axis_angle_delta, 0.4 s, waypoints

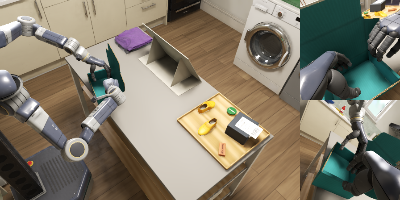R 500 -117 105, 10 35 -93, 27 89 37, 28, tips 15 25 124, 21 69 125, 4 68 125, -13 69 122, -27 71 109. L 523 1 106, -10 -35 -93, -94 34 -2, 62, tips 16 -8 125, 21 -85 126, 4 -85 126, -13 -86 121, -27 -88 109. Base. Camera 142 -994 1111, 38 53 -76, 81 -59 0

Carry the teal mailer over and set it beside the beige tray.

right position: 0.0 0.3 -0.1; rotation: -0.95 0.29 -0.11 8.6; gripper: 2.9; thumb: 0.0 0.0 0.0; index: 0.0 0.0 0.0; middle: 0.0 0.0 0.0; ring: 0.0 0.0 0.0; little: 0.0 0.0 0.0
left position: 0.5 3.7 0.7; rotation: 0.09 -0.26 -0.96 26.0; gripper: 6.2; thumb: 0.0 0.0 0.0; middle: 0.0 0.1 -0.1; ring: 0.0 0.0 0.0; little: 0.0 0.0 0.0
base: 0.0 0.0 0.0
